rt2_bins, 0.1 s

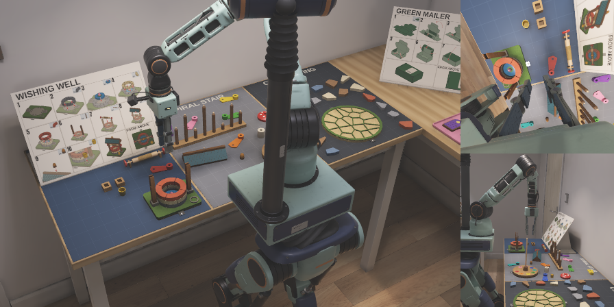R 358 237 950, -1 -1 -100, 100 0 -1, 32. Base. Camera -897 710 1957, 69 -38 -62, -49 -87 0

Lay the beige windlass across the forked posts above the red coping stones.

0 144 132 121 128 128 128 196 128 128 128
